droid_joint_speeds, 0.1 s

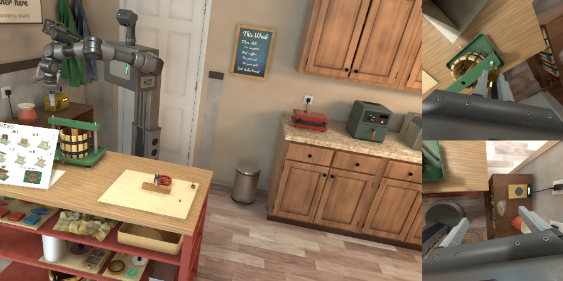R joints 119 53 -107 139 -84 -4 -46, 446 -343 385, 33 -7 -94, 61 -75 27, 110. L joints 107 -10 -116 65 -70 27 -32, 575 -23 323, 0 0 -100, -31 -95 0, 21. Torso joints 927. Base. Camera 1378 1688 908, -75 -54 -38, -62 78 13

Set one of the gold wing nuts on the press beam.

[-0.01, 0.08, -0.01, -0.02, 0.01, -0.02, -0.09, 0.00, -0.10, -0.08, -0.05, -0.08, 0.04, -0.04, 0.01, 1.00, 0.000, 0.000, 0.000, 0.00]
